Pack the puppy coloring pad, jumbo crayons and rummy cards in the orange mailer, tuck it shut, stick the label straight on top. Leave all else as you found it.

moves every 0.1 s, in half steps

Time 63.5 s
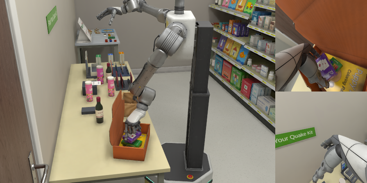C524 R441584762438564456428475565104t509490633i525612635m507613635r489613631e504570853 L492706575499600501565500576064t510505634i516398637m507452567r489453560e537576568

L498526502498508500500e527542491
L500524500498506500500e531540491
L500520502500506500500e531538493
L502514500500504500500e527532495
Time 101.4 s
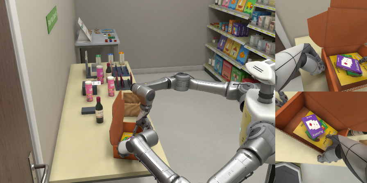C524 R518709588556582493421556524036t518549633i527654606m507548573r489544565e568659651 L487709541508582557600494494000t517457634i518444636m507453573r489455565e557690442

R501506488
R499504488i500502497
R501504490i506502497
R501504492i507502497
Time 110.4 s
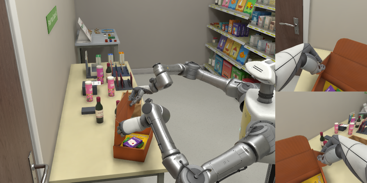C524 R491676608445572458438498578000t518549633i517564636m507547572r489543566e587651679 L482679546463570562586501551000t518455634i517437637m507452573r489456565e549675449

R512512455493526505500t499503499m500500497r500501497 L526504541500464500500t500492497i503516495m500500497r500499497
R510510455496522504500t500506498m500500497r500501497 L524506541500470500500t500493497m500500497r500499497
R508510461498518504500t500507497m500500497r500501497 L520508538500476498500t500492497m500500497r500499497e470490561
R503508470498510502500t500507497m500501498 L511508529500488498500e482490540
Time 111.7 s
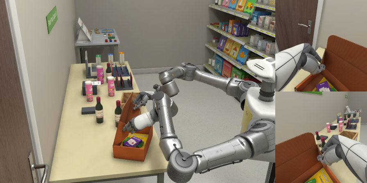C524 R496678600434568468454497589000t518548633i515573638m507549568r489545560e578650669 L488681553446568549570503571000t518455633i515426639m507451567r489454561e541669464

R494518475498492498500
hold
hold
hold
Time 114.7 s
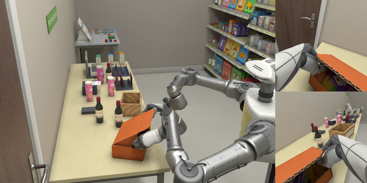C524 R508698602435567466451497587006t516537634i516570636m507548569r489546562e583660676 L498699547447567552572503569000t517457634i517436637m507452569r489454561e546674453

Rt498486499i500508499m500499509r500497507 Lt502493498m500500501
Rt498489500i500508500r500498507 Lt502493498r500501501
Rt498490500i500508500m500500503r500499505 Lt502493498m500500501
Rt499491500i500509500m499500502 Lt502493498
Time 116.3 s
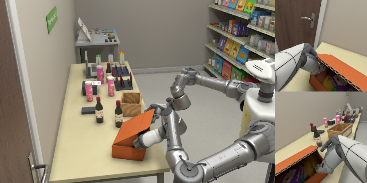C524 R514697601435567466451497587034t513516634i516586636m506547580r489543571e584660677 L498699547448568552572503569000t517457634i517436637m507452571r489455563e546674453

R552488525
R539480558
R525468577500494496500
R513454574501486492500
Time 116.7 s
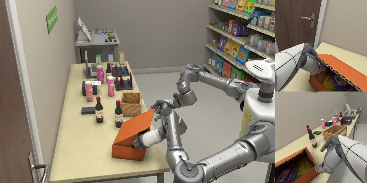C524 R522694610436568465450497587034t513516634i516586636m506547580r489543571e593656686 L498699547448568552573503569000t517457634i517436637m507452571r489455563e546674453

R501440550499478488500
R492428525500470484500
R485424507500466482500 L502500500
R484426498498466484500
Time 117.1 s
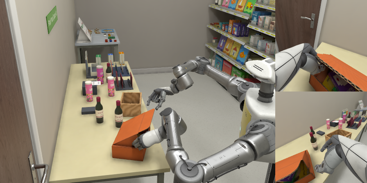C524 R521680616451574454434504575034t513516634i516586636m506547580r489543571e607646694 L498699547448567552572503569000t517457634i517436637m507452571r489455563e546674453

R483434488498466484500
R481440472498466484500
R479458446500466484500
R477472423500466484500
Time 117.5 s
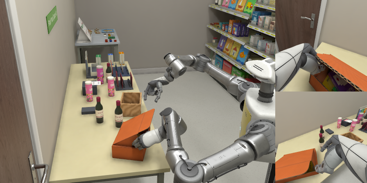C524 R518669610473578444419513557034t513516634i516586636m506547580r489543571e604643692 L498699547447568552572504569000t517457634i517436637m507452571r489455563e546674453

R477488405500470484500
R478498395497472486500
R478506391497474486500
R478504393499474488500
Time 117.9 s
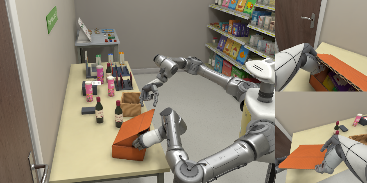C524 R514668589495580440411524539034t513516634i516586636m506547580r489543571e588644679 L498699547447568552572504569000t517457634i517436637m507452571r489455563e546674453

R480504398499474488500
R483502408499476490500
R487502430499482492500
R492500455498490496500
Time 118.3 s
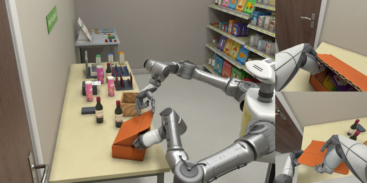C524 R510669570512579441408532523034t513516634i516586636m506547580r489543571e576645663 L498700547448568552572503569000t517457634i517436637m507452571r489455563e546674453

R498500478498496498500
hold
hold
hold
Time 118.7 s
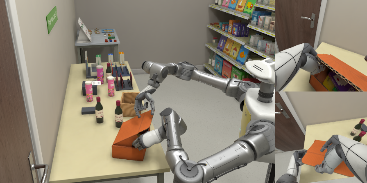C524 R510669567514579440408533521034t513516634i516586636m506547580r489543571e574645661 L498699547448568552572503569000t517457634i517436637m507452571r489455563e546674453

hold
hold
Rt499497501i501504501m500500504r500500501
Rt498489501i503512501m499503521r500498514
Rt497482501i505521500m499526545r498511541
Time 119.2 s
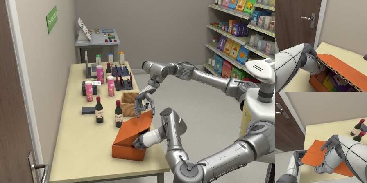C524 R510669567514579440408533521045t512509635i518594637m506547594r489541579e574645661 L498700547448568552572503569000t517457634i517436637m507452571r489455563e546674453

Rt497479499i506521499m500550548r497542557
Rt498484498i504511499m501560532r499567544
Ri504506499m501542511r500554520
Rm501521501r502528502
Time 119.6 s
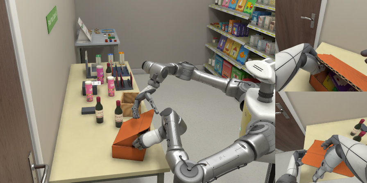C524 R510669567514579440408533521103t509491633i524610635m506608636r488604633e574645661 L498700547448568552572503569000t517457634i517436637m507452571r489455563e546674453

Rr501513498
R502500502
R502508502
R502518504500500502500
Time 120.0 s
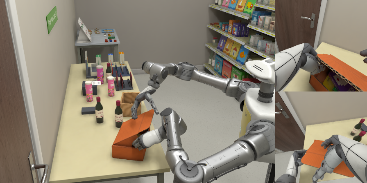C524 R509670567514579440408533521104t509490633i525612635m507612635r488613631e574646661 L498700547448567552572503569000t517457634i517436637m507452571r489455563e546674453

R502528504
R500532504
R498528502
R498522502
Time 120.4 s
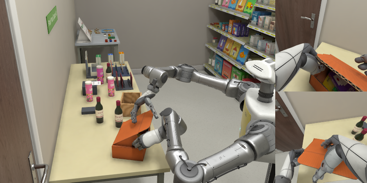C524 R509677568514579440408532521104t509490633i525612635m507612635r488613631e574649662 L498700547448568552572503569000t517457634i517436637m507452571r489455563e546674453

R500512502
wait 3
Lt501497499i501505499
Lt500499500i500500501
Lt500501500i500499500
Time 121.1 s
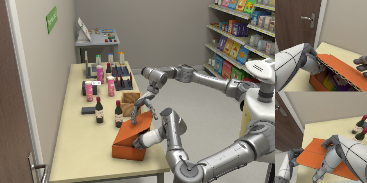C524 R509678568514579440408532521104t509490633i525612635m507612635r488613631e574650662 L498699547448567552573503569000t517457634i517435637m507452571r489455563e546674453

Li500500499
Lt500501500i500500499
Lt500501499i500497499
Lt499505500i499492499
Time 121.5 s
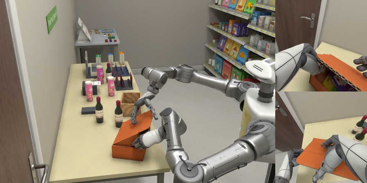C524 R508678568514579440408532521104t509490633i525612635m507612635r488613631e574650662 L498700547448568552573503569000t517459634i516435638m507452571r489455563e546674453

Lt499508500i499489498m500501504r500501504
Lt499506500i500494496r500501506
Li500498497r500501506
Li500505500m500500502r500501505
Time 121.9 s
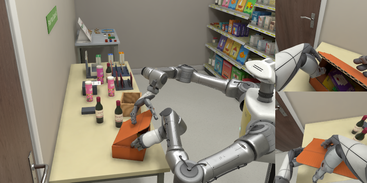C524 R509678568514579440408532521104t509490633i525612635m507612635r489613631e574650662 L498700547448568552573503569009t516465634i516428634m507453575r489456568e546674453

Lm500500502
L510496499i500505501
L524496496m499500502
L541496494i501504500m499500502
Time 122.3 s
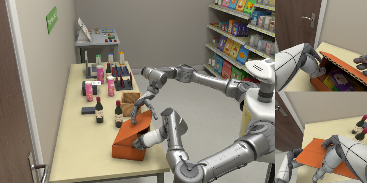C524 R508678568514579440408532521104t509490633i525612635m507612635r489613631e574650662 L500699546448568552573503569008t516465634i516431636m507453577r489457571e547674453

L553494491m500500502
L548490477i501504500m500500502
Rr500500501 L531484451i500504499m500500502
L507480432i500501499m500500502
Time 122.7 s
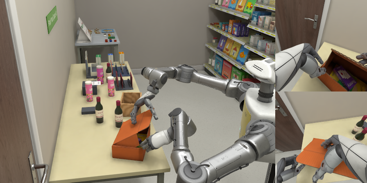C524 R509678568514579440408532521104t509490633i525612635m507612635r489613631e574650662 L508698541448567552573503569006t516466634i517434636m507453579r489457571e550671447

L483478426498504496500i499499500
L453478445497512492500
L424480481497522486500
Rr500499500 L405482511496528482500
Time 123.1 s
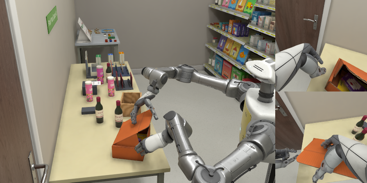C524 R509678568513579440408532522104t509490633i525612635m507612635r489614632e574650662 L500694530456571555578500562006t516466634i517433636m507453580r489457571e559665435

L399484526496530480500
L400486533496530480500
L402484537496530480500
L411490550496528482500
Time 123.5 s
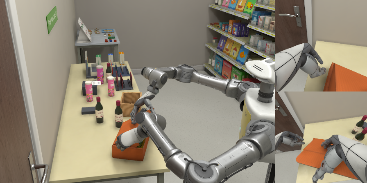C524 R508678568513579440408532522104t509490633i525612635m507612635r489613632e574650662 L480692536481578559589488545006t516466634i517433636m507453580r489457571e553664442

L425498569496526482500
L443508587496524483500
Rr500499499 L460518599497522488500
L472528602497520490500
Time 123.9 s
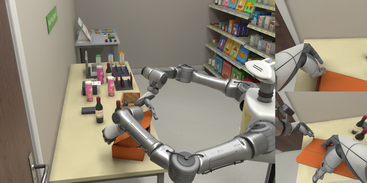C524 R508678568513579440408532522104t509490633i525612635m507612635r489613631e574650662 L467693552502581559593478529006t516466634i517433636m507453580r489457571e542666461

L478536600497518490500
L481544597497516490500
Rr500500501 L481548589497514490500
L487542573499512492500
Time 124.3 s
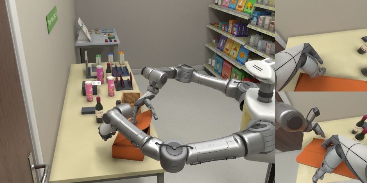C524 R508678568514579440408532521104t509490633i525612635m507612635r489613631e574650662 L463702571516581556594470518006t516466634i517433636m507453580r489457571e536669482

L493530552498508496500
Rr499500500 L497516530498506498500
Rr499501500 L501506514
hold
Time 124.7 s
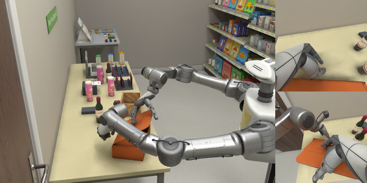C524 R509678568513579440408532521104t509490633i525612635m507612635r489613631e574650662 L461707578521581554594467513006t516466634i517433636m507453580r489457571e534670490

hold
R502498500
L506500501t500498501i500504500
L512504499t501496500i501506500
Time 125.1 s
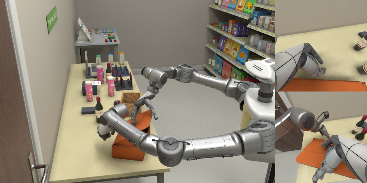C524 R509678568514579440408532521104t509490633i525612635m507612635r488614631e574650663 L461707578520581554594468513006t516465634i517434636m507453580r489457571e535670490

Rr500499500 L518508496i501506500
L522510496t501495500i501506500
R498500500 L522512496i501506500
R488502503 L520510498t501496500i501506499
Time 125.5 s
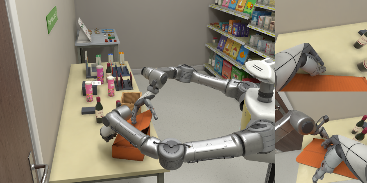C524 R508678568514579440408532521104t509490633i525612635m507612635r489613631e574650662 L465709578520581554594468514000t517460634i518441636m507453580r489457571e535672487

R486508503503500506500 L514506497t501495500
R494512501506500521500 Lt501496500
R506514499511500531500 Lt500499500i500501500
R510516501515500534500 L504498500t500497499i500506499m500500498r500499499
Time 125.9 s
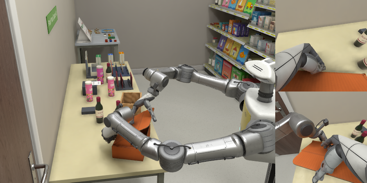C524 R506680568504583444405520522104t508487632i525612635m507612635r489613631e575650664 L467710577520581554594468514000t517456635i518443636m507453580r489457571e535673485

R508518501517502532500 Lt500497498i501507498m500500497r500499497
R504518500519504530500t501505502 Lt500497499m500500496r500500497
R500520504521508530500t501508503 Lt500496499m500500497r500500497
R493524507521512528500t502512504 Lt500497499i500503499m500500498
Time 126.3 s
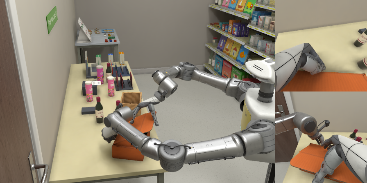C524 R507683569484588455404496526104t507480629i525612635m507612635r489613631e576646664 L467710577520581554594467514000t517456634i518445636m507453576r489456568e535673486

R485526511520516526500t502516506 Lt500498500i500501500m499500500r500499500
R479528514520522524500t503520507 Lm500500502r500500502
R474528516520526522500t503524508 Lt500499499i501506498m500500501r500500501
R472528515518528518500t504530510 Lt500501499i501507498
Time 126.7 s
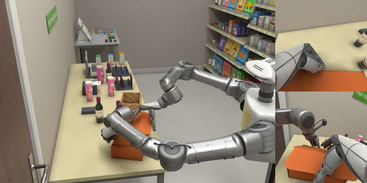C524 R503688572465589471410477537104t508484631i525612635m507612635r489613631e573644659 L466710577521581554593467513000t518452634i518441637m507453577r489456568e535673486

R476522516513528513500t503522506 Lt501498498i502509497m500500498r500500499
R480516518507530509500 Lt500500499i501505498m500500497r500499498
R482512516502530504500t501510502 Lr500499498
R484512517498528498500t501505501 Lt500501499i500502499r500500499
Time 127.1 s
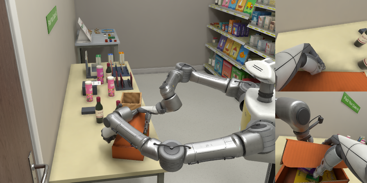C524 R498692575455588484421468552097t510499636i525612635m507612635r491616630e569644651 L466710577521581554593467513000t518455634i518444636m507453574r489455566e535673486

R487510515499520494500t500503500r497496502 Li500501500m500500501r500501500
R493508509t500502500r496495502 Lt500500499r500501501
R497506506496506498500t500501500 Lt500499499i501502499m500500501
R502504504t500499500r496495502 Lm500500499r500500499
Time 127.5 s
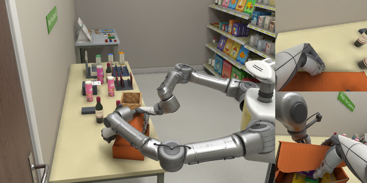C524 R497693577456589489424469558100t510497635i525612635m507612635r490615631e568644649 L467710577521581554594467513000t518455632i518442636m507453575r489456567e535673485

Rt500499500r496495502
R500506504495506493500t500499500r495494502 Lr500499499
R497510506491512485500
R497514506488516477500t500501500r495493502 Lt500501500i500503499
